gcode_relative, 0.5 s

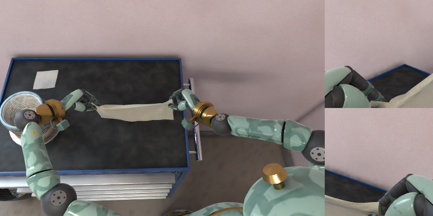R 457 127 1098, 14 60 -79, 98 0 17, 0, tips 13 34 103, 14 47 104, 6 37 52. L 448 358 1097, 1 -63 -78, -97 18 -16, 0, tips 5 -39 102, 14 -45 105, 5 -38 53. Camera 110 199 1774, 44 -6 -90, -3 -100 5

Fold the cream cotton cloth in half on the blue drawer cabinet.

G4 P0
